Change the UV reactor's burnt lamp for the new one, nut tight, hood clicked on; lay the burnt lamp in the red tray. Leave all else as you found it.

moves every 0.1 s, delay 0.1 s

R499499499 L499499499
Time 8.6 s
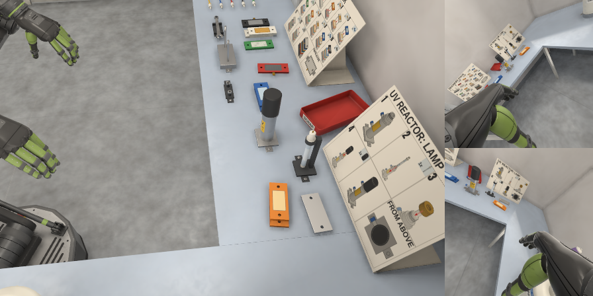C551 R398650363500600500597500475096t515488623i521606624m504606625r487607622l472604602e334636313 L376663465500600500403500524096t515512623i521394624m504394625r487393622l472396602e319662519

R499497499 L499496499
R499490499e500491501 L499490499e500492500
R499482499e500482501 L499482499e500484500
R499475499e500477502 L500476499e500478500
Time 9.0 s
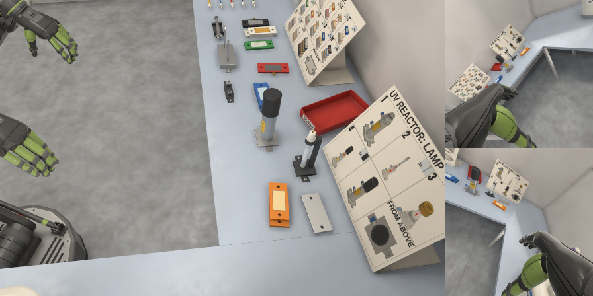C551 R398646363500600500597500475096t515488623i521606624m504606625r487607622l472604602e333632314 L376659465500600500403500524096t515512623i521394624m504394625r487393622l472396602e319658518

R500474499e500477503 L500473499e500476499
R500476499e500478502 L499476499e500478500
R499478499e500479501 L499478499e500480500
R499480499e500481500 L499480499e500482500
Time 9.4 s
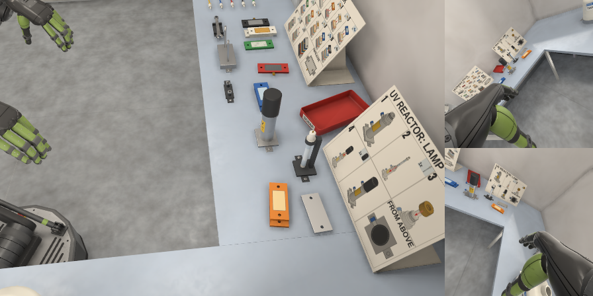C551 R398635363500600500597500475096t515488623i521606624m504606625r487607622l472604602e333623314 L376648465500600500403500524096t515512623i521394624m504394625r487393622l472396602e319648518

R499482499e501481499 L499481499e500483501
R499487499e501484497 L499487499e501488502
L499494499
hold
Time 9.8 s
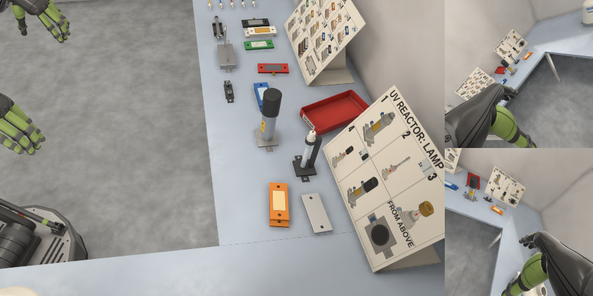C551 R398630363500600500597500475096t515488623i521606624m504606625r487607622l472604602e334616313 L376643465500600500403500524096t515512623i521394624m504394625r487393622l472396602e319643519

hold
hold
L499498499
B501500500
B505502500
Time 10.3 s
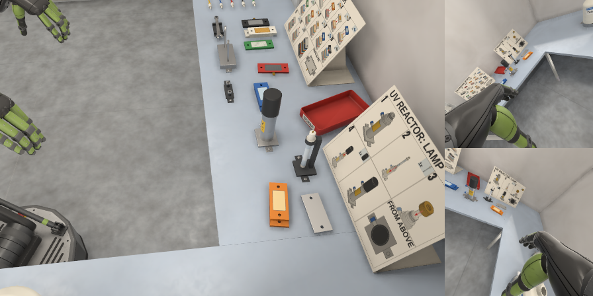C551 R398630363500600500597500475096t515488623i521606624m504606625r487607622l472604602e334616313 L376643465500600500403500524096t515512623i521394624m504394625r487393622l472396602e319643519

B511506500
B518510500
B526513500
B532517500
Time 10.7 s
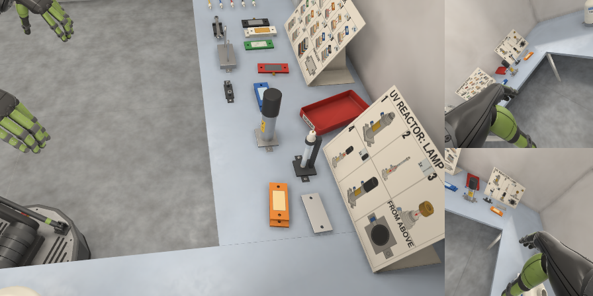C551 R404630365500600500597500475096t515488623i521606624m504606625r487607622l472604602e342616316 L382643467500600500403500524096t515512623i521394624m504394625r487393622l472396602e328643521

B538520499
B543522499
B549525500
B553527500
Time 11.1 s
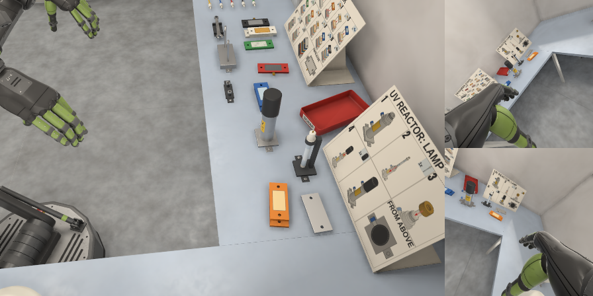C551 R423630369500600500597500475096t515488623i521606624m504606625r487607622l472604602e362616320 L401643471500600500403500524096t515512623i521394624m504394625r487393622l472396602e348643525

B556529499
B559531499
B561531500
B563532500
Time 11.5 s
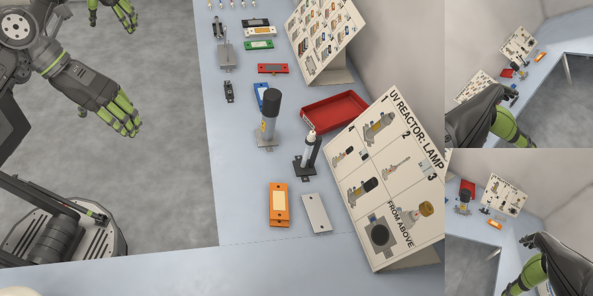C551 R451630375500600500597500475096t515488623i521606624m504606625r487607622l472604602e390616327 L429643477500600500403500525096t515512623i521394624m504394625r487393622l472396602e376643532

B563532499
B563533499
B561532499
B559531500
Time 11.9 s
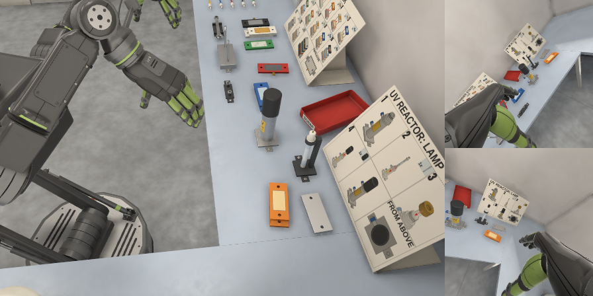C551 R482630382499600500597500475096t515488623i521606624m504606625r487607622l472604602e420616334 L460643484500600500403500525096t515512623i521394624m504394625r487393622l472396602e407643539

B557529500
B553527500
B549525499
B544523499
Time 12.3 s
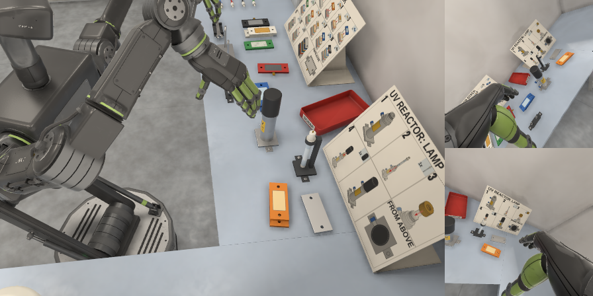C551 R509630388499600500597501475096t515488623i521606624m504606625r487607622l472604602e446616339 L487643490500600500403500525096t515512623i521394624m504394625r487393622l472396602e433642545

B538520500
B533517500
B527513500
B520510500
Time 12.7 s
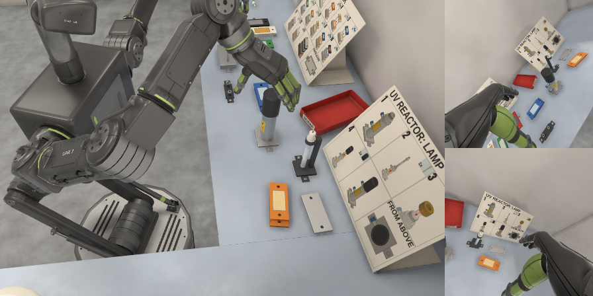C551 R526630392499600500597500475096t515488623i521606624m504606625r487607622l472604602e462616343 L505643494500600500403500525096t515512623i521394624m504394625r487393622l472396602e449643548

B513507500
hold
hold
hold
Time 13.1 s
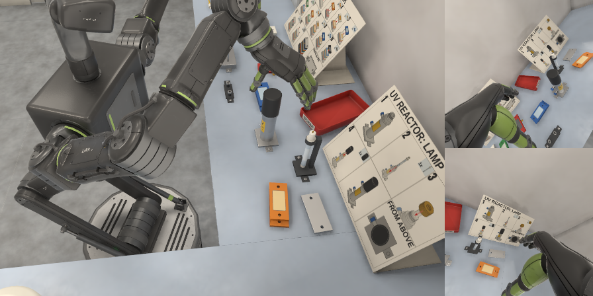C551 R531630393499600500597501475096t515488623i521606624m504606625r487607622l472604602e465616344 L510643495500600500403500525096t515512623i521394624m504394625r487393622l472396602e453643549

hold
hold
hold
hold
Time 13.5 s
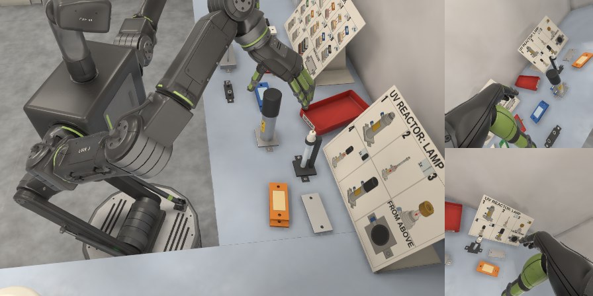C551 R531630393500600500597500475096t515488623i521606624m504606625r487607622l472604602e466616344 L509643495500600500403500525096t515512623i521394624m504394625r487393622l472396602e453643549

hold
hold
hold
Li501500500r500505501
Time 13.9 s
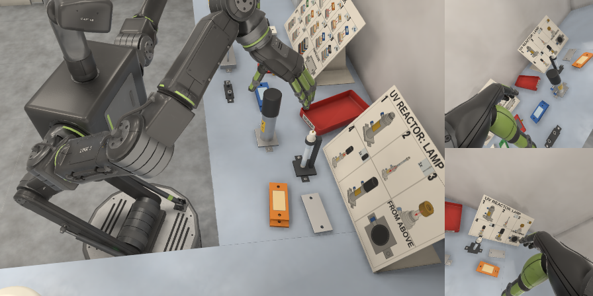C551 R531630393500600500597500475096t515488623i521606624m504606625r487607622l472604602e466616344 L509643495500600500403500525096t515512623i521394624m504394625r487393622l472396602e453643549

Lm501500500r500528499l501515506
Li502500500m502500500r501560478l505546502
Lr502560452l507564478
Lr504536447l506549454
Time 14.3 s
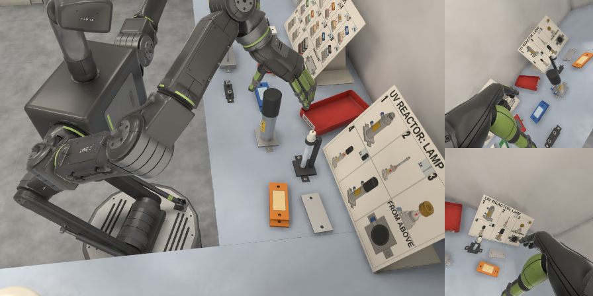C551 R531630393500600500597500475096t515488623i521606624m504606625r487607622l472604602e466616344 L509643495500600500403500525096t515512623i523395624m506394625r488451602l475441604e453643549

Ll503521458
Ll500500478
Ll500498493
R497499498 Lr500500499
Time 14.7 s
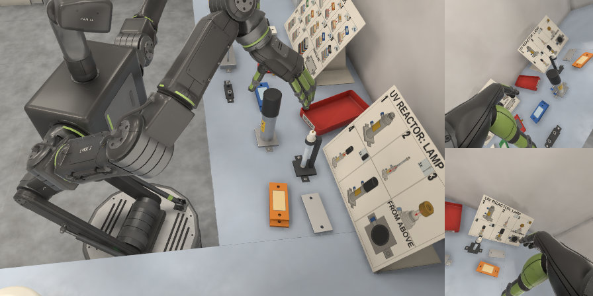C551 R531630393500600500597500475096t515488623i521606624m504606625r487607622l472604602e466616344 L509643495500600500403500525096t515512623i523394624m506394625r490460567l478461562e453643549

R491499494e493495493 Ll501500498
R483499488e486492484
R471499479
R462499473e476497466
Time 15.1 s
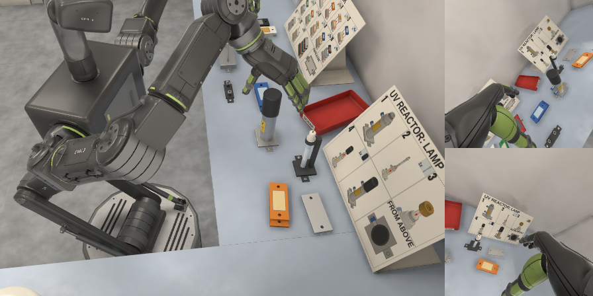C551 R524630388500600500597500475096t515488623i521606624m504606625r487607622l472604602e460615336 L509643496500600500403500525096t515512623i523394624m506394625r490460566l479461560e453642549

R458499470e469495465
R457499470e467497466
R457499470e463497469
R457500470e462500470
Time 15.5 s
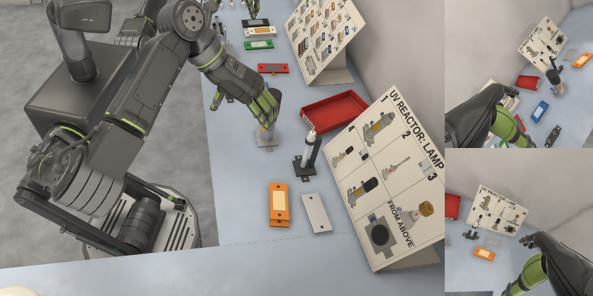C551 R506630375500600500597500475096t515488623i521606624m504606625r487607622l472604602e445613321 L509643495500600500403500525096t515512623i523394624m506394625r490460566l479461560e453643549

R457500470e465505471
R461499472e469507475
R470499477e471504483
R479500484e476501490
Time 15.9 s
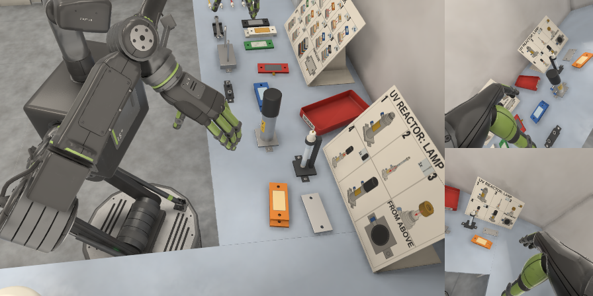C551 R490630364500600500597500475096t515488623i521606624m504606625r487607622l472604602e431616310 L509643495500600500403500525096t515512623i523394624m506394625r490460566l479461560e453643549

R489499492
R497499497
R500499499
hold
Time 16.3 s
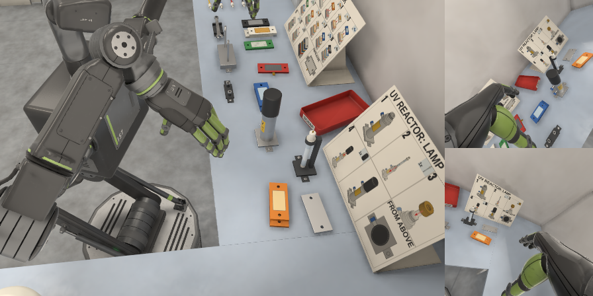C551 R487630362500600500597500475096t515488623i521606624m504606625r487607622l472604602e427616308 L509643495500600500403500525096t515512623i523394624m506394625r490460566l479461560e453643549

hold
R499500498
hold
hold
hold
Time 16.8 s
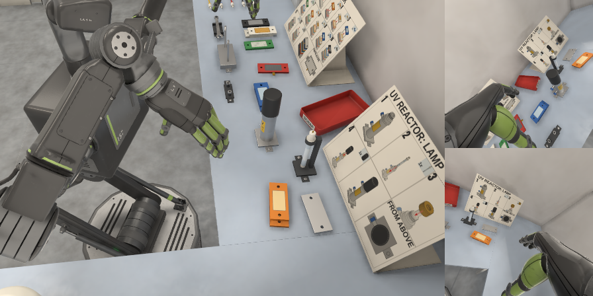C551 R486630361500600500597500475096t515488623i521606624m504606625r487607622l472604602e427616308 L509643495500600500403500525096t515512623i523394624m506394625r490460566l479461560e453643549

hold
R500499499
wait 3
L500500500
L501501501499500500500
L502502503498499500500
L504504505497499501500
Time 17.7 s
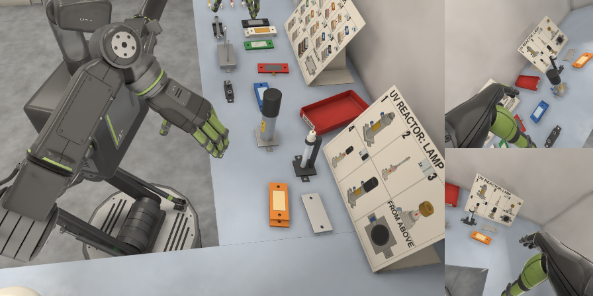C551 R486630361500600500597500475096t515488623i521606624m504606625r487607622l472604602e427616308 L509644496500600498403500524096t515512623i523394624m506394625r490460566l479461560e453645550

L506507507497499501500e498510503
L507509507496499501500e499513503
L508511507495499501500e501518503
L510514506494500501500e504521502
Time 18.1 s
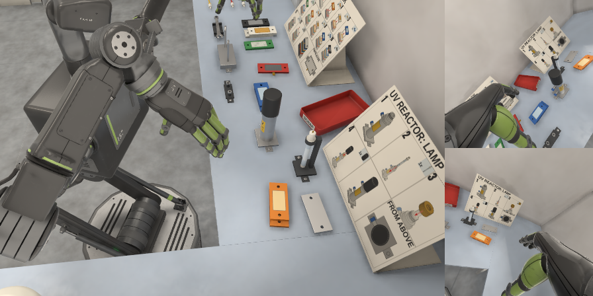C551 R486630361500600500597500475096t515488623i521606624m504606625r487607622l472604602e427616308 L512648499498600492403500523096t515512623i523394624m506394625r490460566l479461560e453651551

L512515503493501501500e506522502
L514516500493502501500
R500500498 L515518495494503501500
Re500500500 L517519490495504502500e516522495
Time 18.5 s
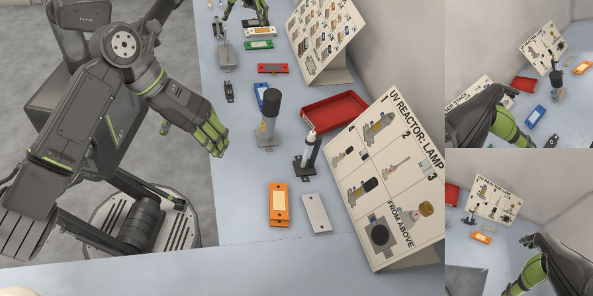C551 R486630361500600500597500475096t515488623i521606624m504606625r487607622l472604602e427616308 L518656499496598481403501526096t515512623i523394624m506394625r490460566l479461560e457661551

L518518484495505501500e521520492
L518515478496507500500e524521490
L518515473497508501500e527517487
L518512468499509500500e527512486
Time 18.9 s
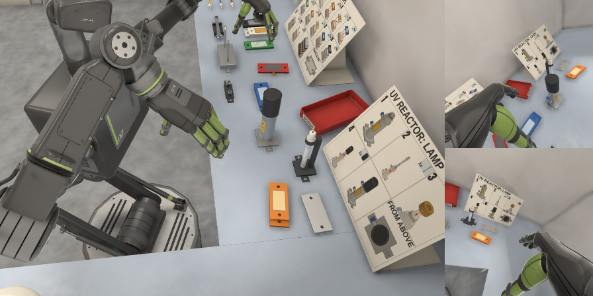C551 R487630361500600500597500475096t515488623i521606624m504606625r487607622l472604602e427616308 L527663490492597476407501536096t515512623i523394624m506394625r490460566l479461560e468670546

L516509464500510499500e529507483
L514507461501511498500e528503482
L512504460503511497500e528499481
L509501461504510497500e526494481
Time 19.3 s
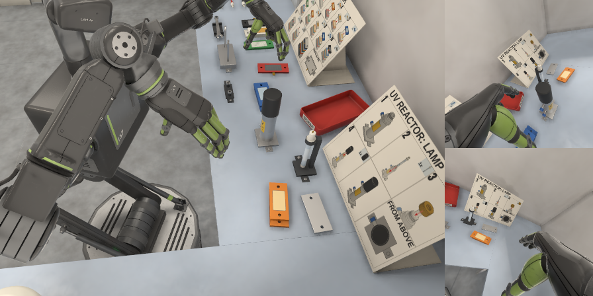C551 R487630361500600500597500475096t515488623i521606624m504606625r487607622l472604602e427616308 L533667474490598480414502551096t515512623i523394624m506394625r490460566l479461560e480671538

L507500462505510496500e524492481
L505498464505510495500e520489483
L503498468506508495500e519487482
L502497472506507496500e517487483
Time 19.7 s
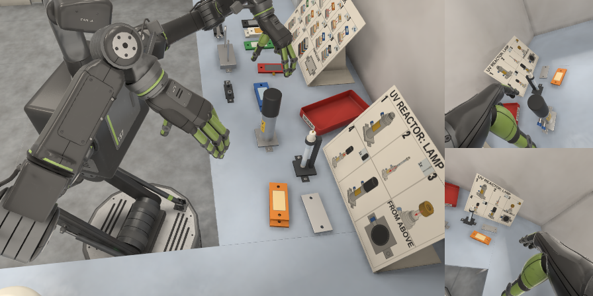C551 R487630361500600500597500475096t515488623i521606624m504606625r487607622l472604602e427616308 L536667459494599490422502563096t515512623i523394624m506394625r490460566l479461560e490667530

L501497476506506496500e513487487
L500497480505505496500e511489489
L500497485504504497500e506490491
L500498490503503498500e504492495
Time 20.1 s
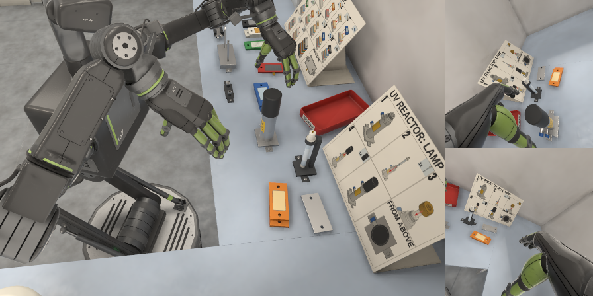C551 R487630361500600500597500475096t515488623i521606624m504606625r487607622l472604602e427616308 L537666450498600499428500569096t515512623i523394624m506394625r490460566l479461560e495661525

L499498494
L499498498500500499500
L499500500500500499500
hold
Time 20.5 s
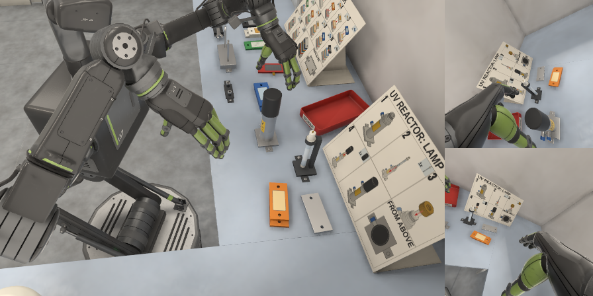C551 R487630361500600500597500475096t515488623i521606624m504606625r487607622l472604602e427616308 L538666449500600500428500570096t515512623i523394624m506394625r490460566l479461560e496660524

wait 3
L498498500
L497498500
hold
hold
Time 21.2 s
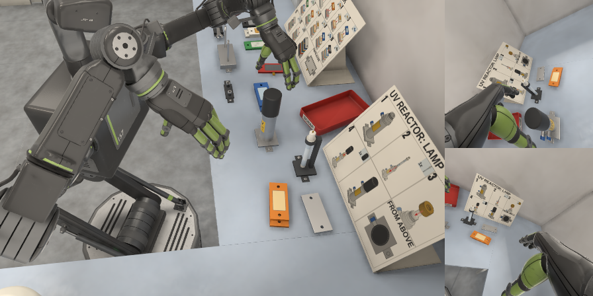C551 R487630361500600500597500475096t515488623i521606624m504606625r487607622l472604602e427616308 L537666449500600500428500570096t515512623i523394624m506394625r490460566l479461560e496660524

hold
L499507499t500491501i501513501m500509500
L500518499t500488501i501515501m500512500
L500529499t500488501m500512500
L500536499t500495500i500504500m500505500
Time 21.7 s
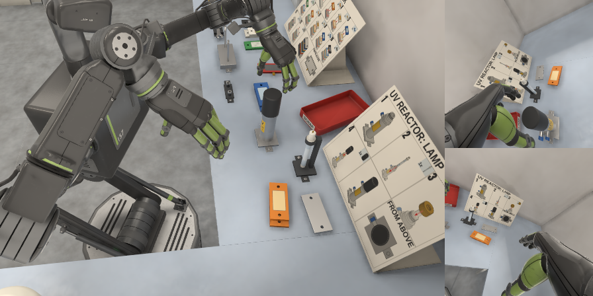C551 R487630361500600500597500475096t515488623i521606624m504606625r487607622l472604602e427616308 L537673448500600500428500570079t515501624i524409625m506405625r490460566l479461560e494664526

L500536499t500496500m500505500
L499530500t500493500i499503500m500503500r500500499l500500499
L499518500t500497500i500501500r500499500
L499507500t500493500i500503500m500503500r500500499
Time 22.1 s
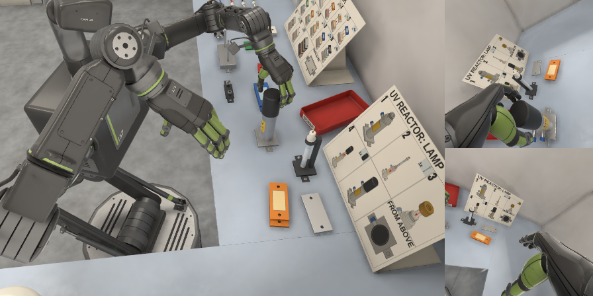C551 R487630361500600500597500475096t515488623i521606624m504606625r487607622l472604602e427616308 L538686448500600500428500570070t515495624i523411625m506409625r490460566l479461560e491669529

Lt500502500i500499500m500501500r500500501
L499500500t500502500
Li500498500
hold
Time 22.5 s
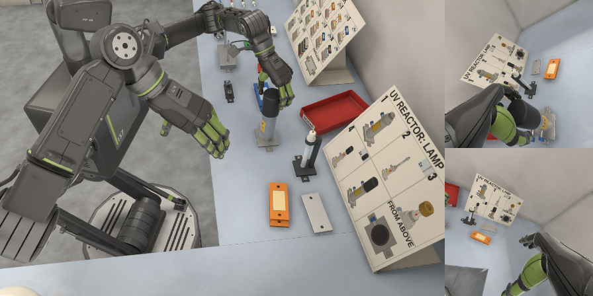C551 R487630361500600500597500475096t515488623i521606624m504606625r487607622l472604602e427616308 L538687448500600500428500570071t515496624i524410626m506410625r490460567l479461559e491670529

hold
Lt500494500i500505500m500506500
L499499499t500488500i500511500m500512500
Lt500488500i500511500m500512500
Lt500489500i500511500m500512500
L499499500t500495500i500508500m501500500
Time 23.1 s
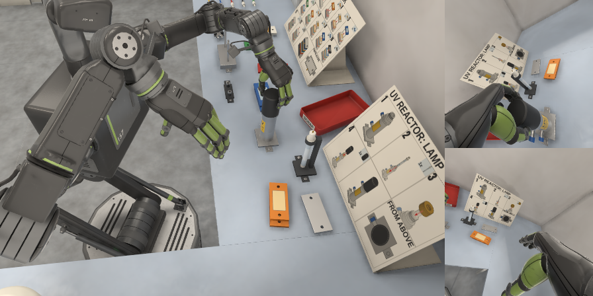C551 R487630361500600500597500475096t515488623i521606624m504606625r487607622l472604602e427616308 L538687448500600500428500570051t515486625i524421626m506421626r490460567l479461559e491670529

Lt501487498i499506499m500507498r500500498l500500499
Lt502471494i499513498m500514496r500500497l501500497
Lt504460488i498519496m499520494
Li498520496r500500497
L499494500t504459487i498523495m500523493r500500497l501500498
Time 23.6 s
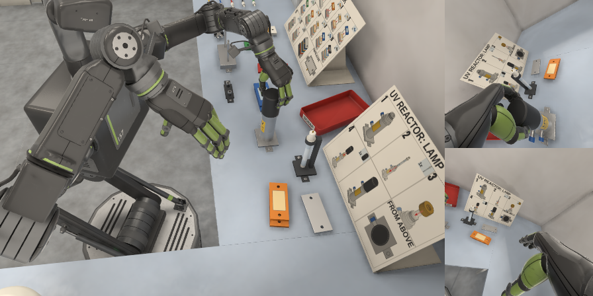C551 R487630361500600500597500475096t515488623i521606624m504606625r487607622l472604602e427616308 L538687448500600500428500570048t515484624i524421626m505422625r490460563l479461557e491670529

L499489500l500500498
L499484500r500500497l500500498
L499483499t504459486r500500497l500500498
L499483500
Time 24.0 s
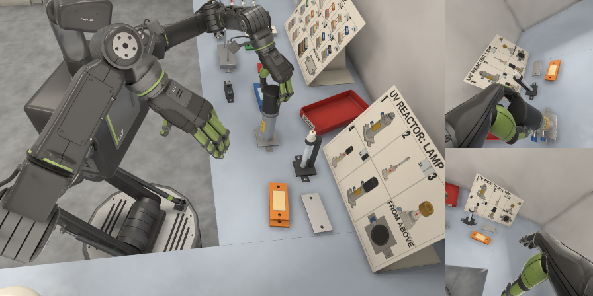C551 R487630361500600500597500475096t515488623i521606624m504606625r487607622l472604602e427616308 L538682448500600500429500570047t515485625i525422625m507423625r490460560l479461554e492668528

L499484500m499520493r500499497l500499498
L499489500
L499495500
L499498500r499499499l500499499
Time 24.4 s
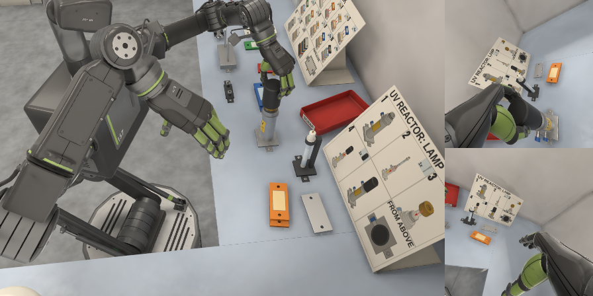C551 R487630361500600500597500475096t515488623i521606624m504606625r487607622l472604602e427616308 L538678448500600500428500570047t515484624i525422625m506423625r490459557l479460552e494666526

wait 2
L499490500500501500500t505458486r500498499l500499499
L498481499500502500500
L494471494500506500500
L489472489500509500500
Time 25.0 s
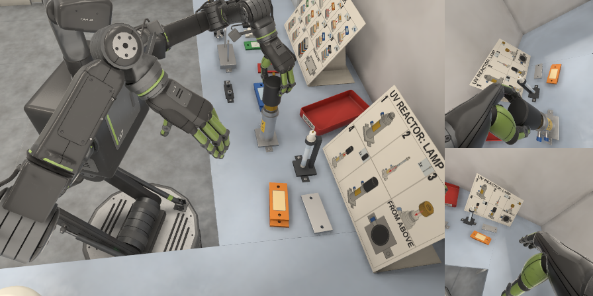C551 R487630361500600500597500475096t515488623i521606624m504606625r487607622l472604602e427616308 L537673448500600500430500572047t515484624i525422625m506423625r490457556l478458551e496663524

L483498480500511500500e506498493
L477531473500512500500e501512498
L474548471500513500500e500522499
L475549472500513500500e501522496
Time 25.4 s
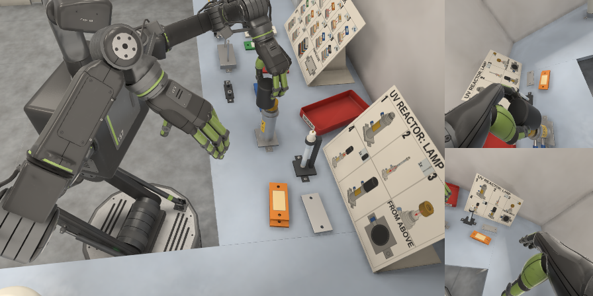C551 R487630361500600500597500475096t515488623i521606624m504606625r487607622l472604602e427616308 L530677438500600500444500583047t515484624i525422625m506423625r490457556l478458551e497667522

L475548471500513500500
L475547472499512500500
L478551476499511500500
L484551482500510500500
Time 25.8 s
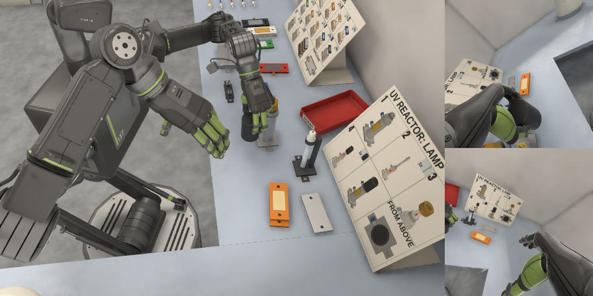C551 R487630361500600500597500475096t515488623i521606624m504606625r487607622l472604602e427616308 L519699426500600500460500592047t515484624i525422625m506423625r490457556l478458551e498678519

L491545491500507500500
L497535498499504500500
L499524501
L499514501
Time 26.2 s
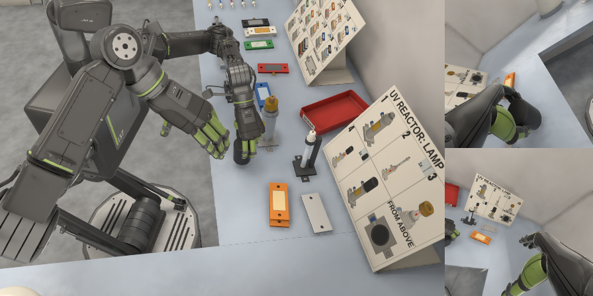C551 R487630361500600500597500475096t515488623i521606624m504606625r487607622l472604602e427616308 L516717422499600500470500595047t515484624i525422625m506423625r490457556l478458551e496686519

L499506500
L499501500
hold
hold
Lt503478496i498512499m500510498
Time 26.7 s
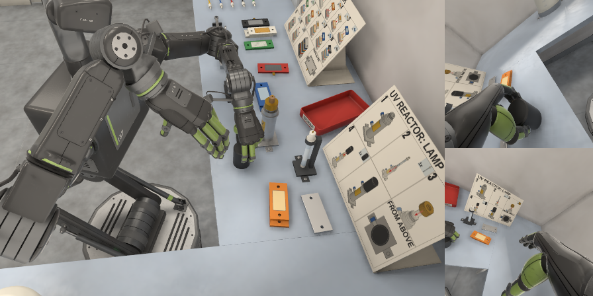C551 R487630361500600500597500475096t515488623i521606624m504606625r487607622l472604602e427616308 L516720422500600499469500595047t515485624i525422625m506423625r490457556l478458551e495686519

Lt500501500i500501500m500501500
Lt500502500i500498500m500498500
Lt500504500i500496500m500496500
Lt500510499i500490500m500489500r500501502l500501501
